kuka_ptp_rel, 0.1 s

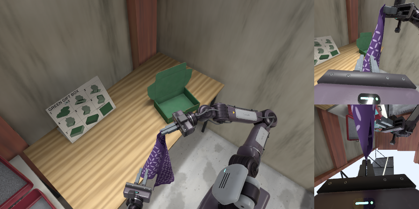R joints 138 89 -108 136 -18 22 -69, 417 -89 1310, 42 90 -9, -91 42 0, 2. L joints 10 39 11 144 -62 2 77, 405 59 1168, 45 -88 -13, -89 -45 0, 17. Torso joints 708. Base. Camera 144 302 2073, 39 -50 -77, -77 -63 1

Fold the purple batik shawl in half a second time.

R: PTP_REL {A1 0.04, A2 -0.08, A3 0.04, A4 -0.02, A5 -0.01, A6 -0.02, A7 0.08}
R: GRIP(0.5)
L: PTP_REL {A1 4.23, A2 -6.58, A3 0.91, A4 -0.12, A5 -7.47, A6 -2.77, A7 1.66}
